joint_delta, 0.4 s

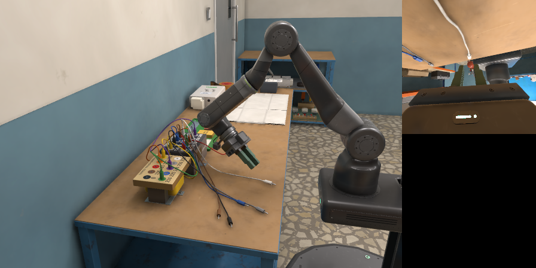R joints -5 47 84 20 95 20, 412 49 65, -72 28 -64, -36 -93 0, 23. Torso joints 322. Base. Camera 294 1139 628, 25 -89 -38, -96 -26 -3

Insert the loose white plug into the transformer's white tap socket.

R490495536507467495500
